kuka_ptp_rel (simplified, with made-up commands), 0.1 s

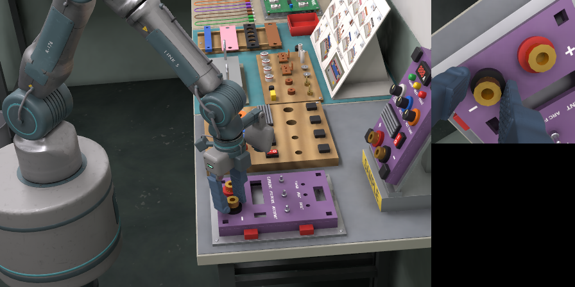R joints 44 25 113 6 39 18, 401 -335 860, 8 2 -100, 91 40 8, 37. Torso joints 87. Base. Camera 1 -1546 1827, 24 81 -54, 94 -33 -7

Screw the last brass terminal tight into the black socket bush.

PTP_REL {A1 0.07, A2 0.00, A3 0.15, A4 0.04, A5 0.59, A6 -12.18}
